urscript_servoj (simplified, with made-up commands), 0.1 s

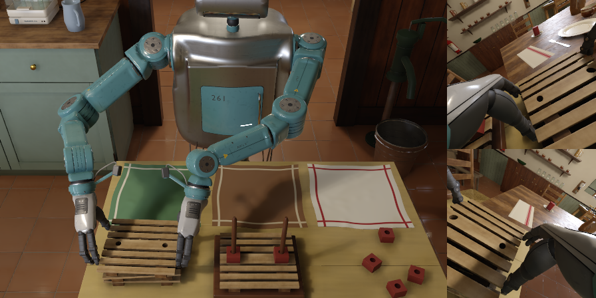R joints 59 51 -39 86 57 -64 32, 630 -337 860, 1 23 -97, 100 -9 -1, 96, tips 13 -7 124, 21 106 123, 4 101 125. L joints 91 -12 -90 48 50 -60 77, 640 -135 860, 0 -23 -97, -100 -4 1, 83, tips 8 -1 126, 18 -100 126, 4 -98 126. Torso joints 228. Base. Camera 1398 -27 1779, -78 0 -62, 0 100 0
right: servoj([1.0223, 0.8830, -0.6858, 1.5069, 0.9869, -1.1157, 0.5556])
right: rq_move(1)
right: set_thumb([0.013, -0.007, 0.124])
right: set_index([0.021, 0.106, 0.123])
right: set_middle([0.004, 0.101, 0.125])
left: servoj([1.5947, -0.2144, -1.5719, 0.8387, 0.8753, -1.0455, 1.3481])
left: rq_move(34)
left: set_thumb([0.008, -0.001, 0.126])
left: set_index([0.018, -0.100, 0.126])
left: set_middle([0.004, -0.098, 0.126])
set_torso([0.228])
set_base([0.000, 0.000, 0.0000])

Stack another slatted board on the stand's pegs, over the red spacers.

right: servoj([1.0319, 0.8794, -0.6843, 1.5238, 0.9923, -1.1280, 0.5665])
right: rq_move(0)
right: set_thumb([0.025, -0.010, 0.123])
right: set_index([0.026, 0.104, 0.124])
right: set_middle([0.004, 0.102, 0.125])
left: servoj([1.6038, -0.2228, -1.5623, 0.8447, 0.8827, -1.0496, 1.3446])
left: rq_move(47)
left: set_thumb([0.014, -0.002, 0.127])
left: set_index([0.021, -0.095, 0.127])
set_base([0.000, 0.000, 0.0002])
